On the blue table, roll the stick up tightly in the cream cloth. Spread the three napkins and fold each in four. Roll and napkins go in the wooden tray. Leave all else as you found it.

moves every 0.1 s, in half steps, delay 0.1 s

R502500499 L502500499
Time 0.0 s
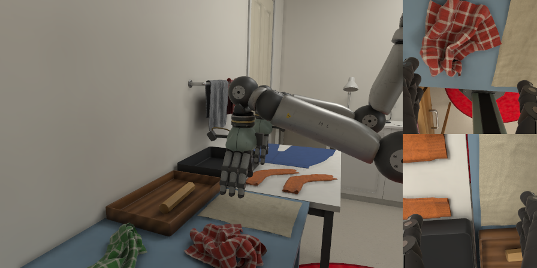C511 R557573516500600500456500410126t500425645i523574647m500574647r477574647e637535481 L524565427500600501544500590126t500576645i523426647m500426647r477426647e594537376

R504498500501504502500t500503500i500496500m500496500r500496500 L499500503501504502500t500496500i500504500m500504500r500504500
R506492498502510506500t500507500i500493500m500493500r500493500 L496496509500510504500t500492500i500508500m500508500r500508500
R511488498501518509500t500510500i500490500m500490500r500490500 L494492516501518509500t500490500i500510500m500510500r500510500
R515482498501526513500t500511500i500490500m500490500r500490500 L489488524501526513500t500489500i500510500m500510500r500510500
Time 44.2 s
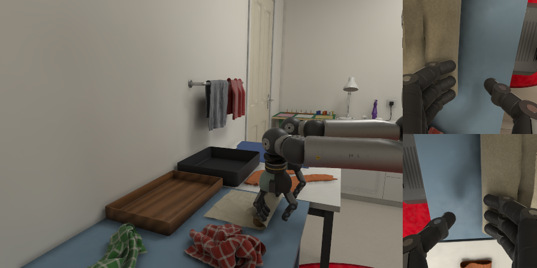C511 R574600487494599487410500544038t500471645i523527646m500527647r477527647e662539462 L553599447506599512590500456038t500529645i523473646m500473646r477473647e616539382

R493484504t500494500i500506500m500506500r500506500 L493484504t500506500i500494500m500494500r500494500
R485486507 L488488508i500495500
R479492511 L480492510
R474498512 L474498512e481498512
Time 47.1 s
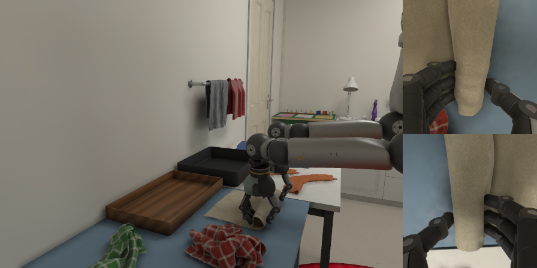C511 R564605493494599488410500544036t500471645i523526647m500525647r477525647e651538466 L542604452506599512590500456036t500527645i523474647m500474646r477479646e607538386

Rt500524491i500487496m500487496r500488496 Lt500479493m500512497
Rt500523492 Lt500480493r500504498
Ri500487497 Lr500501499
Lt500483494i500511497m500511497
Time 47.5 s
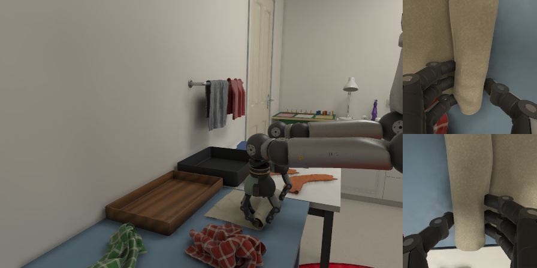C511 R564605493494599488410500544036t500472645i523526647m500525647r477524647e651538466 L542604452506599512590500456036t500527645i523474647m500473647r477487644e607538386

Lt500483495i500510498m500511498r500499501
Lt500484495m500510498r500499501
Le488500500
Lt500485495i500510498e481498500
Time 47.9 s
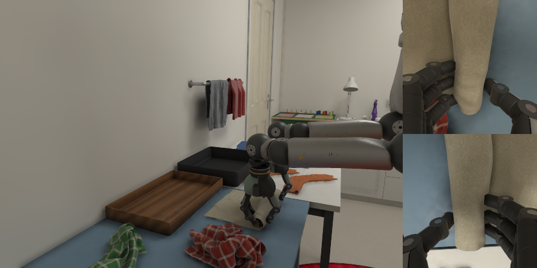C511 R564605493494599488410500544036t500472645i523526647m500525647r477525647e651538466 L543604452506599512590500456036t500526645i523474647m500473647r477486644e606538385

Lt500485496r500499500e479496501
Lt500486496i500509498m500510498e478496502
R502504499 Le475496502
Lm500509498e473496503
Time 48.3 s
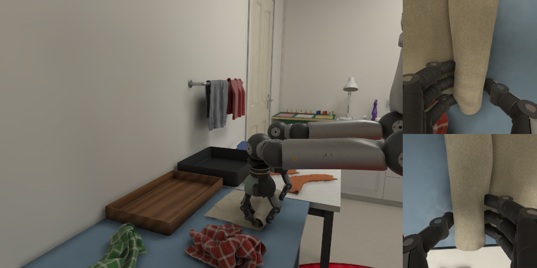C511 R564605493494599488410500544036t500472645i523526647m500525647r477525647e651538465 L543604452506599512590500456036t500526645i523474647m500473647r477485645e601537385

Le471494502
L500500500e467492500
Le464492499
Le461492499
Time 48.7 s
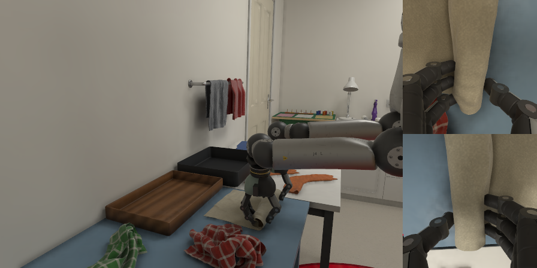C511 R564605493494599487410500544036t500472645i523526647m500525647r477525647e651538465 L543604452506599512590500456036t500526645i523474647m500473647r477485645e594536383

R502500499498498497500 L499498498498500497500
R503496498496498490500 L502494499496500490500
R504492500493500485500 L503492501493500485500e490484554
R504490500492500484500 L504490500491500482500e483476563
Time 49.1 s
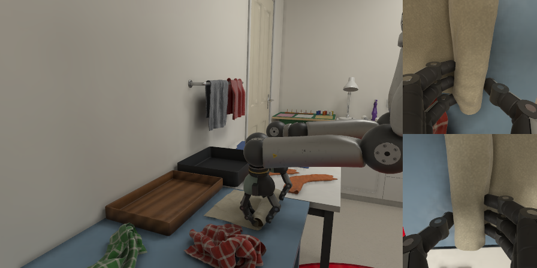C511 R564604492499599485411505544036t500472645i523526647m500525647r477525647e648538467 L543603452510599510590495456036t500526645i523474647m500473647r477485645e591534389

R504492500492498479500 L503490498489500479500e474468567
R506494498488498474500 L505494497488500474500e463464564
R505496497486498471500 L503496498487500473500
R505496497486498471500 L504498500486502471500
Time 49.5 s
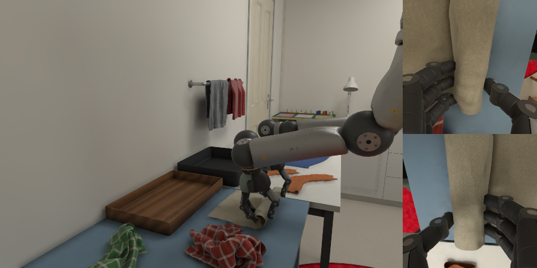C511 R565602492515596477413524543036t500472645i523526647m500525647r477525647e638535472 L544601451527596503587476457036t500526645i523474647m500473647r477485645e584527401

R505498497487498473500 L504498500484502472500t500487496
R505502497487498473500 L504500500486500474500
R502502496487500473500 L504500500487500473500
R499502498487500475500 L501502502488500474500
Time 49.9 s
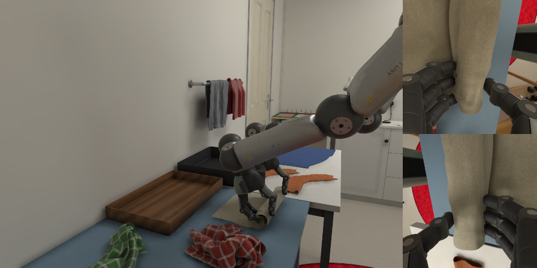C511 R567602492535588467421547539036t500472645i523526647m500525647r477525647e626530478 L545601451548588492579453461036t500526645i523474647m500473647r477485645e570517405

R496506500489498479500 L500506504490500478500e446446516
R496510500492498484500 L499510503494500483500
R499508498496498490500r500489497 L502508499496500490500
R502502496498500497500t500522492
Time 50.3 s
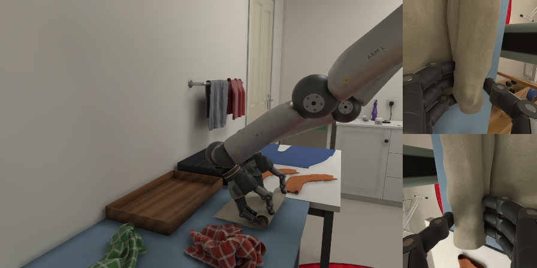C511 R566603492548578461429561535036t500472645i523525647m500525647r477525647e615522483 L544602451561578486571438465036t500526645i523473647m500473647r477485645e561508408

R502500496500500500500
Ri500489497m500487497
L502500499
R499502498 L500500500
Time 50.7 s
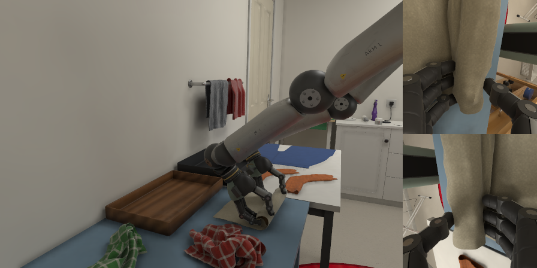C511 R566603492549578460430562535036t500472645i523525647m500526647r477525647e615522483 L544602451561578485571438465036t500526645i523473647m500472647r477485645e561508408

R497502499t500521493 L498500501
R497500502m500489497 L497500502501500502500
R498502504501500502500t500510497i500495499 L497500502t500494499m500506499r500500501e506502506
R495506503t500505500i500499501m500496500r500497500 L495502503t500499500i500501500m500503500r500498501e504500507
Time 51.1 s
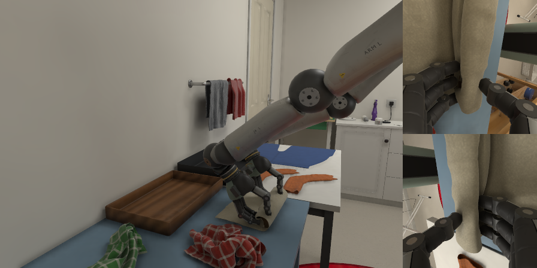C511 R565602492549578461429562535017t500483642i523516644m500518645r477518645e613520484 L543602451561578486571439465026t500520643i523479646m500476646r477485645e561507409

R495506503501500502500t500501501m500498500 L494502502501500502500t500499500m500504500e497492507
R495506503t500497502i500504502m500502501r500501501 L494502502t500500501i500499501m500503500r500498501e494488506
R497508502501500502500t500494503m500503502r500503502 L494502502t500503501i500498501m500500501r500497501
R499508503t500495502r500502501 Lm500499500
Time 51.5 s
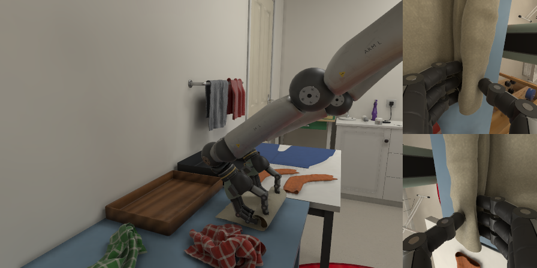C511 R563602493548579461429561535016t500482643i523517646m500516645r477517645e611518486 L542602452560579486571439465024t500521644i523480646m500479646r477483646e561506410

R503506501
L503502498
hold
hold
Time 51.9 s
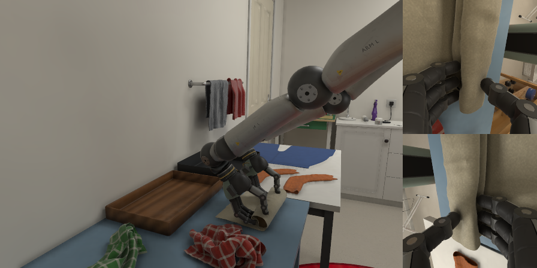C511 R562603493548579461428561535022t500478644i523518646m500518647r477518646e611518486 L541602453560579486571439465028t500524644i523479646m500478646r477481646e561505411

R502504499 L500502500
R498504501i500502500m500501499r500501500 Li500499500r500499500
R497506502501500502500t500497501i500504501m500504500r500504501 L498504501501500502500t500501500i500497500m500498500r500496500
R499506503503500505500t500495501i500507501m500507500r500507501 L498504501502500506500t500503500i500496500m500496500r500494500
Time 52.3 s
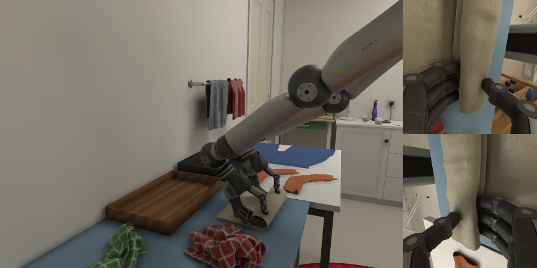C511 R562603493548579461428561535023t500478644i523519646m500518646r477519646e609516487 L541602453560579486571440465028t500525644i523479646m500478646r477480646e561505412

R498504504505500508500i500506500m500507500r500507500 L495502503504500510500i500496500r500494500e493506485
R497500502505500511500t500496500 L496498500505500511500t500502500
R495498503505500511500t500497500 L494494499505500511500e494508483
R495498503505500511500 L494494499506500510500
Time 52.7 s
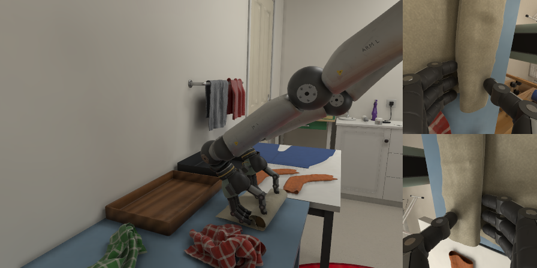C511 R560603494543583464425555536034t500473645i523525646m500525646r477525646e614521484 L539602454555583488575445463035t500528645i523475646m500475646r477475646e560507408

R493496504508502512500t500499500 L492494503508500512500
R493498504508502512500 L494496502505500511500
R493498504505500511500t500501500 L494496502505500511500
R492498503505500511500 L494498502506500510500e506510491
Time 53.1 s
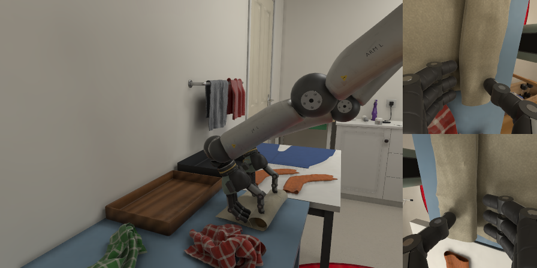C511 R558602495535588467421546539036t500472645i523526646m500526646r477526646e618524481 L537601455547588492579454461036t500528645i523474646m500474646r477474646e563511406

R492498503505500511500 L494498502506500510500
R492498503505500511500 L494498502505500511500
R495500503505500511500 L495500503505500511500
R495500503506500510500 L493500504506500510500
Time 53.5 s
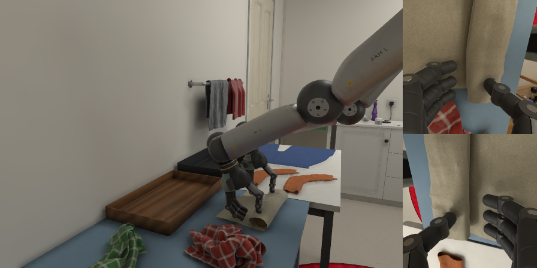C511 R556602496528592471417538541035t500472645i523526646m500526646r477526646e622527479 L535601456539592496583462459036t500528645i523474646m500474646r477474646e566515404

R495500503506500510500 L492498503506500510500
R495500503505500511500 L494498502505500511500
R497500502503500508500
hold
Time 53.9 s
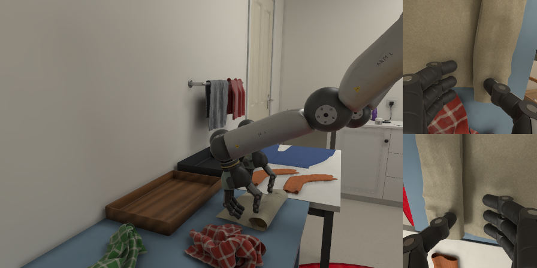C511 R554601497520595474414530542035t500472645i523526646m500526646r477526646e625529478 L533600457532595499586471457036t500528645i523474646m500474646r477474646e569518402

hold
hold
Le486490500
Le469478501
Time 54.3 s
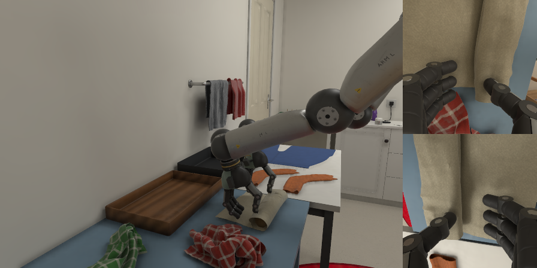C511 R554601497520595474414529542035t500472645i523526646m500526646r477526646e625529478 L533600457532595499585470457036t500528645i523474646m500474646r477474646e568517402

Le462470500
Le461466501
L502500499e462464503
Le467464507
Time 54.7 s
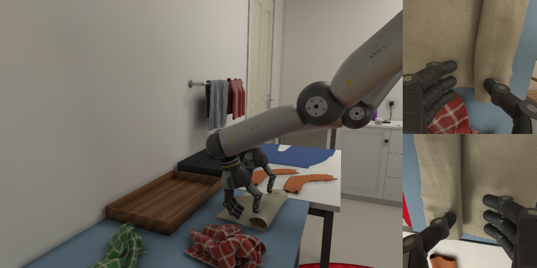C511 R554601497520595474414529542035t500472645i523526646m500526646r477526646e625529478 L533600457532595499586471457036t500528645i523474646m500474646r477474646e561511402

Le472464508
Le474464512
Le476464515
Le480464517
